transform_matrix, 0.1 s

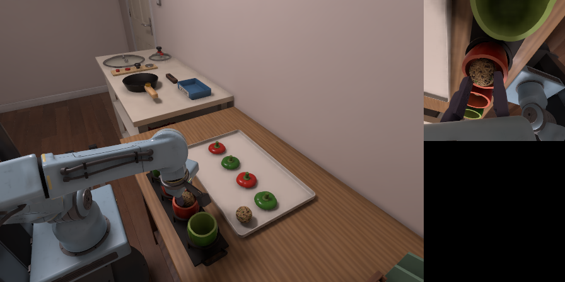R 353 -237 92, 10 7 -99, -83 -54 -12, 36. Camera 223 -631 587, 40 70 -59, 87 -50 0
matrix: 0.545 -0.832 0.102 0.353 -0.839 -0.540 0.069 -0.237 -0.002 -0.123 -0.992 0.092; gripper: 0.036

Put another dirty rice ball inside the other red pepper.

matrix: 0.544 -0.833 0.102 0.351 -0.839 -0.540 0.069 -0.238 -0.002 -0.123 -0.992 0.088; gripper: 0.032
